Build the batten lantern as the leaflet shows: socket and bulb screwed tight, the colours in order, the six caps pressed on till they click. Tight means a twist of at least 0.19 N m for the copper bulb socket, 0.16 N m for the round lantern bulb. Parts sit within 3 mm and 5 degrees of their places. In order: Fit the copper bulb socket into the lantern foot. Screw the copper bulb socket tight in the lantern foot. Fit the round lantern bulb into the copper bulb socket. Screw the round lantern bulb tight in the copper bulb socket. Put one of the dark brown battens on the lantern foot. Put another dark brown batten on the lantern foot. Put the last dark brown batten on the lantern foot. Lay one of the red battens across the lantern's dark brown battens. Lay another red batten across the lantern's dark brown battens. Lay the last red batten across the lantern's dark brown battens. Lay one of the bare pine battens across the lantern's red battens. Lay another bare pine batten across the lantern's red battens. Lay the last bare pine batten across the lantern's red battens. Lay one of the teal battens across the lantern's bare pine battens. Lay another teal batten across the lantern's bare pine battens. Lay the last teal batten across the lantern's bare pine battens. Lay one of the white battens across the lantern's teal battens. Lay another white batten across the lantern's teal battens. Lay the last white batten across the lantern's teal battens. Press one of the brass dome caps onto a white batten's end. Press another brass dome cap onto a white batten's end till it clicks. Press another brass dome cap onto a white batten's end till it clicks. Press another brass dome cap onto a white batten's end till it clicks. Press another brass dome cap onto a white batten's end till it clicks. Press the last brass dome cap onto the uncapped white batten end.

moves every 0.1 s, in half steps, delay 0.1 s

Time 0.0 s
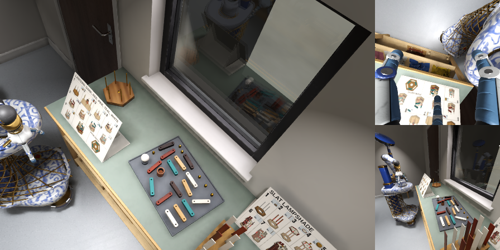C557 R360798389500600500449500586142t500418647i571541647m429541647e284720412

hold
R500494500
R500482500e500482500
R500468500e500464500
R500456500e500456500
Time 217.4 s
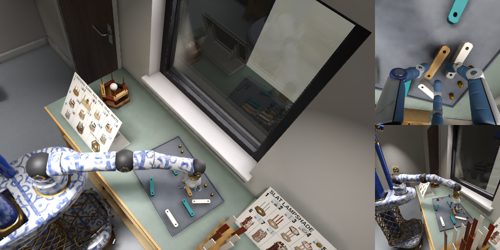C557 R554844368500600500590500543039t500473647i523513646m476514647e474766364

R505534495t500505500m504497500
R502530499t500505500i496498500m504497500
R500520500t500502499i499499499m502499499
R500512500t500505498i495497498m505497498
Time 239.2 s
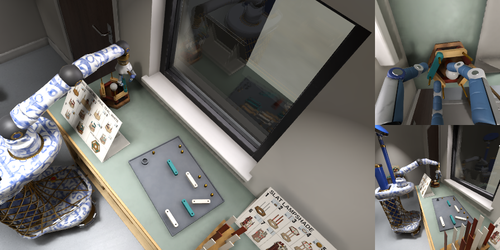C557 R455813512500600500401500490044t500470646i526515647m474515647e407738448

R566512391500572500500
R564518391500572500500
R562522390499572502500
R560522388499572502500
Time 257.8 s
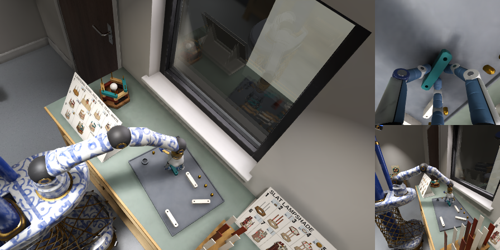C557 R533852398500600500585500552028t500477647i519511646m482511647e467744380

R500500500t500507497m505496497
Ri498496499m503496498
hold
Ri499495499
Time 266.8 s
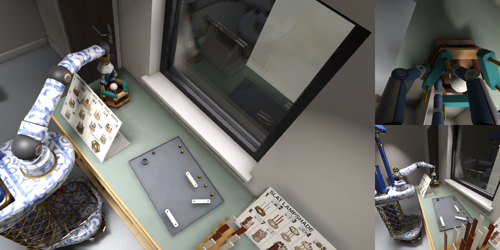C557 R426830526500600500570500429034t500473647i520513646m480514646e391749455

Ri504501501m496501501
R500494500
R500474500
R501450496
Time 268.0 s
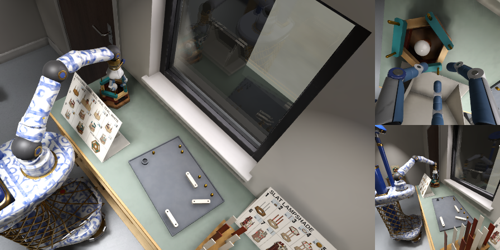C557 R445813500500600501560500420044t500470647i526515647m474515647e395726442

R580514399498516499500
R579516401500514500500
R578518400500514500500
R578520400498516499500
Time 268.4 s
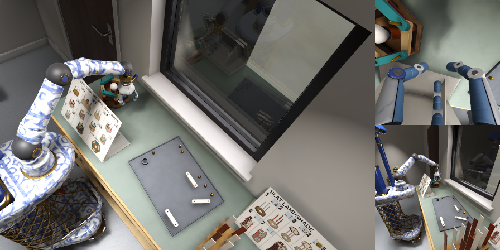C557 R463817478500600501550501413044t500470647i526515647m474515647e402721433

R577522402498516499500
R578522400500516500500
R579522401501516498500
R578522400499516498500
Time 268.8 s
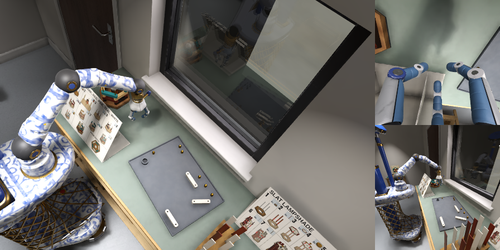C557 R480821456500600501539501408044t500470647i526515647m474515647e412721427

R577522402498516499500
R579522401500516500500
R578522398500516500500
R578522400501514498500
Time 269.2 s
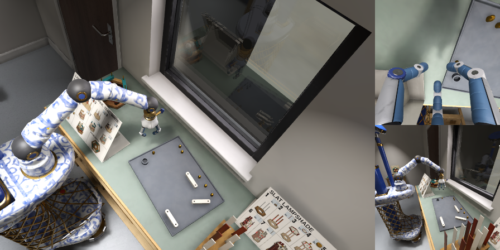C557 R497827433499600500527500404044t500470647i526515647m474515647e424726420

R578522400501514498500
R578522400498516499500
R578522400499516498500
R577524402501516498500
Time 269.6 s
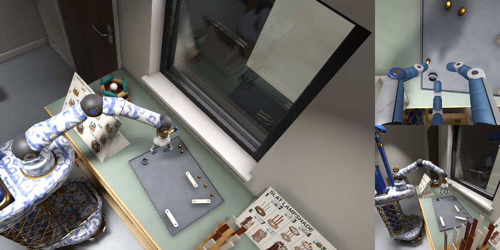C557 R514831411499600500516500401044t500470647i526515647m474515647e437736410

R571528409501514498500
R559532422501512498500
R537534454501508498500
R515532481
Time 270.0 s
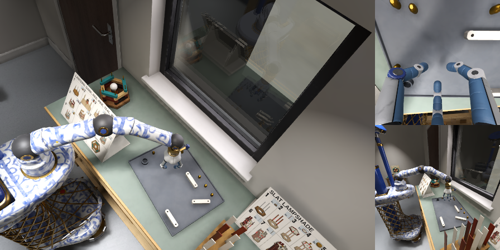C557 R528838392499600500506500400044t500470647i526515647m474515647e449752397

R504520499
R501506502
hold
hold
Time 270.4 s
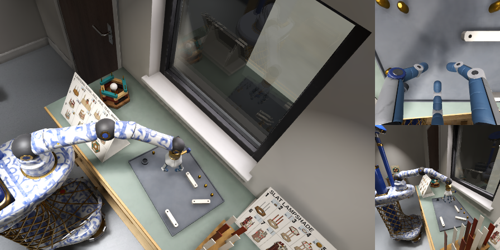C557 R529842392500600500505500400044t500470647i526515647m474515647e451757395

hold
B500496500
B500488500
B500479500
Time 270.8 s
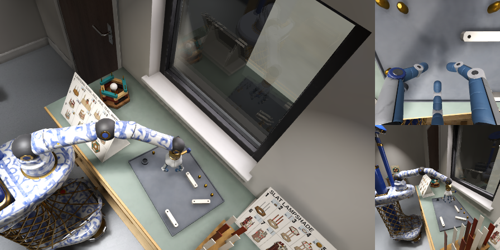C557 R530841391500600500505500400044t500470647i526515647m474515647e451756394

B499471500
B499464500
B499458500
B500454500
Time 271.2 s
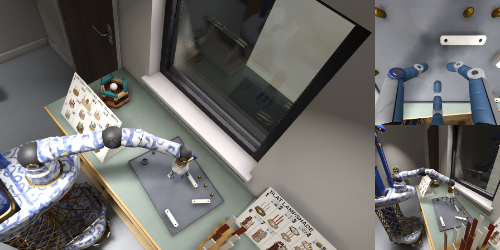C557 R539841381500600500505500400044t500470647i526515647m474515647e459756385

B500451500
B499450500
B499450500
B499453500
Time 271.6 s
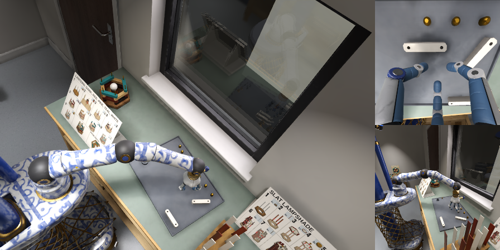C557 R554842365500600500505500400044t500470647i526515647m474515647e474756370

B499457500
B499462500
B500469500
B500477500
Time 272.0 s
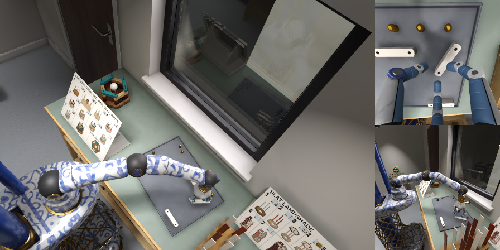C557 R567842351500600500505500400044t500470647i526515647m474515647e487756356

B500485500
hold
hold
hold
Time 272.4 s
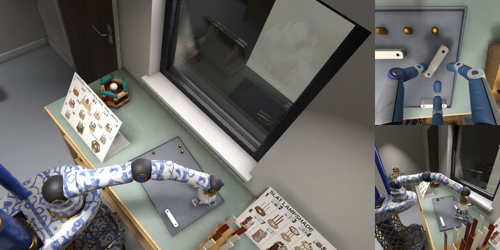C557 R570842348500600500505500400044t500470647i526515647m474515647e492756351

hold
hold
hold
R501516502500508500500t500503500i497498500m502498500
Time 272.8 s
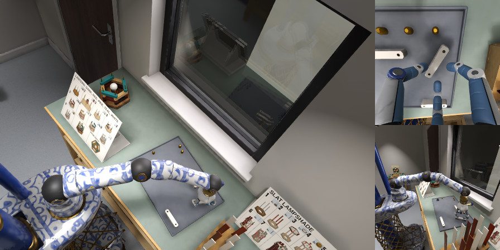C557 R570842348500600500505500400044t500470647i526515647m474515647e492756351

R503532503500514500500t500509500i492495500m507496500
R503538503500510500500t500502499i497498499m502499499
R502534501t500506498i493496497m507496497
R500524500t500504500i497498500m503498500
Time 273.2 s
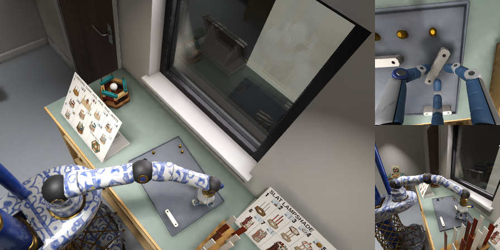C557 R571848349500600500498500400033t500475646i520512646m479512646e493761351

R500520500t500503501m501500502
Rt500503501i498499501
hold
Rt500502500
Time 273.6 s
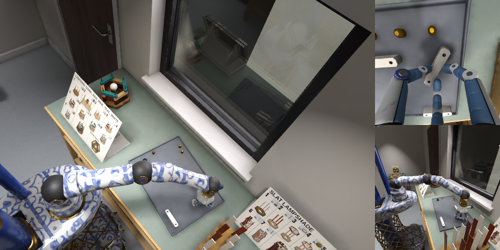C557 R570849348499600500498500400026t500479647i517510647m481511644e493762351

hold
R503514503t500495500i505503500m498502503
R503502503t500488499i510506500m492505503
R503490503t500487499i510506500m489507504
R502480501t500493500m488507504
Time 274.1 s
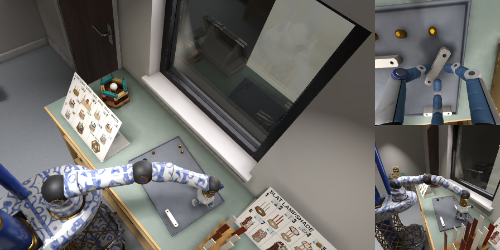C557 R571848349499600500498500400036t500472646i522513646m479513645e493762351

R500474500m492504502
R500482500m500500499
R500494500
Rm503498499
